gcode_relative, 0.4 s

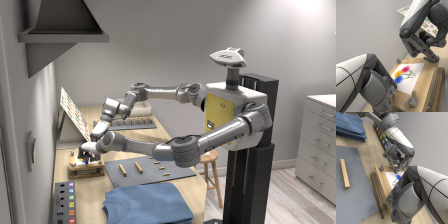R 636 -264 80, 0 0 -100, 85 52 0, 0, tips 22 48 87, 19 51 134, 7 47 80, -11 43 71. L 731 -188 70, 14 -34 -93, -57 74 -35, 0, tips 22 -47 87, 18 -53 135, 7 -47 81, -11 -44 71. Base. Camera 1098 1233 772, -47 -83 -30, -88 48 2

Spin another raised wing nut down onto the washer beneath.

T1 G91 G1 X25.4 Y-17.8 Z-0.8
T2 G91 G1 X0.3 Y0.2 Z-0.2
